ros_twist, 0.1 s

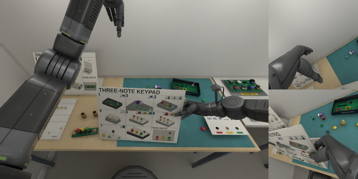R 366 -210 157, -24 87 -44, 87 -1 -50, 2, tips 15 36 124, 21 53 126, 5 53 125, -13 52 122, -28 49 109. L 602 60 467, 0 0 -100, -100 0 0, 96, tips 15 12 123, 21 -106 124, 4 -106 125, -13 -107 122, -28 -104 102. Base. Head 0 47. Camera 75 -2 650, 68 0 -74, 0 -100 0

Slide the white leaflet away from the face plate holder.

right_twist: {linear: {x: -0.010, y: -0.122, z: 0.000}, angular: {x: 0.00, y: 0.00, z: 0.00}}
right_gripper: {position: 0.005}
right_thumb: {thumb_x: 0.001, thumb_y: -0.017, thumb_z: 0.001}
right_index: {index_x: 0.000, index_y: 0.000, index_z: 0.000}
right_middle: {middle_x: 0.000, middle_y: 0.015, middle_z: 0.002}
right_ring: {ring_x: 0.000, ring_y: 0.016, ring_z: -0.001}
right_little: {little_x: 0.000, little_y: 0.000, little_z: 0.000}
left_twist: {linear: {x: 0.000, y: 0.000, z: 0.000}, angular: {x: 0.00, y: 0.00, z: 0.00}}
left_gripper: {position: 0.096}
left_thumb: {thumb_x: 0.000, thumb_y: 0.000, thumb_z: 0.000}
left_index: {index_x: 0.000, index_y: 0.000, index_z: 0.000}
left_middle: {middle_x: 0.000, middle_y: 0.000, middle_z: 0.000}
left_ring: {ring_x: 0.000, ring_y: 0.000, ring_z: 0.000}
left_little: {little_x: 0.000, little_y: 0.000, little_z: 0.000}
cmd_vel: {linear: {x: 0.000, y: 0.000}, angular: {z: 0.00}}
head: {pan: 0.00, tilt: 0.00}
